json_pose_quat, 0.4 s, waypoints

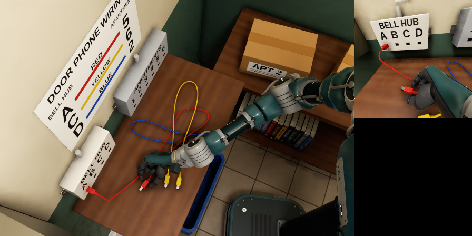R 556 -49 17, 32 59 -74, 88 -48 0, 14, tips 15 26 124, 15 68 126, 6 43 74, -10 40 66, -21 39 60. Base. Camera 413 198 1112, 6 -40 -91, -99 -13 -1
{"arm": {"position": [0.556, -0.049, 0.017], "rotation": [0.183, -0.803, -0.476, -0.310], "gripper": 0.014, "thumb": [0.015, 0.026, 0.124], "index": [0.015, 0.068, 0.126], "middle": [0.006, 0.043, 0.074], "ring": [-0.010, 0.040, 0.066], "little": [-0.021, 0.039, 0.060]}, "base": [0.000, 0.000, 0.000]}

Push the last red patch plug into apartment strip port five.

{"arm": {"position": [0.555, -0.049, 0.013], "rotation": [0.183, -0.800, -0.477, -0.313], "thumb": [0.015, 0.029, 0.124], "index": [0.015, 0.065, 0.126], "middle": [0.006, 0.044, 0.073]}}
